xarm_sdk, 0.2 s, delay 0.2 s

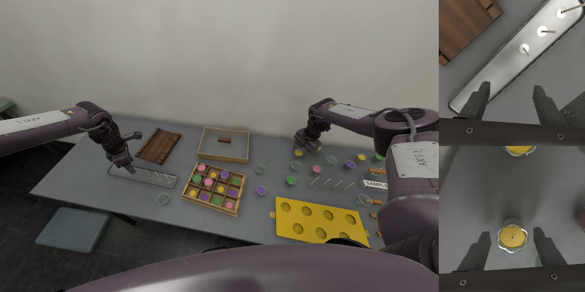R 545 -493 899, 0 0 -100, -95 -31 0, 57. L 545 310 969, 0 0 -100, -95 -31 0, 58. Base. Head -9 52. Camera 132 -13 1562, 61 -9 -79, -15 -99 0
right.set_servo_cartesian([545.4, -493.4, 899.1, -179.8, 0.1, -71.7])
right.set_gripper_position(444)
left.set_servo_cartesian([544.9, 310.5, 969.4, 179.8, -0.1, -71.8])
left.set_gripper_position(445)
base.move(0.0, 0.0, 0.0)
head.move(-8.7, 51.6)

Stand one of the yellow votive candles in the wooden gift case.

right.set_servo_cartesian([544.5, -493.8, 896.1, -179.8, 0.1, -71.7])
left.set_servo_cartesian([544.7, 310.7, 969.5, 179.8, -0.3, -71.8])
base.move(0.1, 0.0, 0.0)
